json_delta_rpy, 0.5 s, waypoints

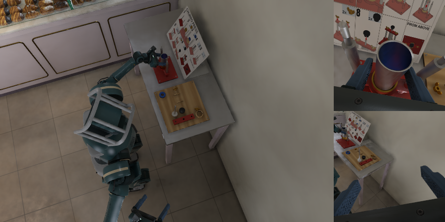R 176 -397 545, 69 60 -40, 72 -55 43, 110. L 454 522 136, 82 6 -57, 7 -100 -1, 59. Base. Camera 193 -478 1819, 10 35 -93, 97 -26 1

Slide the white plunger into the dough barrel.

{"right": {"position": {"x": -0.4, "y": -0.2, "z": -0.1}}, "left": {"position": {"x": -58.0, "y": -7.9, "z": 8.0}, "rotation": {"roll": 0.0, "pitch": 0.0, "yaw": -3.0}, "grip": 0.40}, "base": {"forward": -0.1, "left": 0.2, "turn_left": 0.0}}
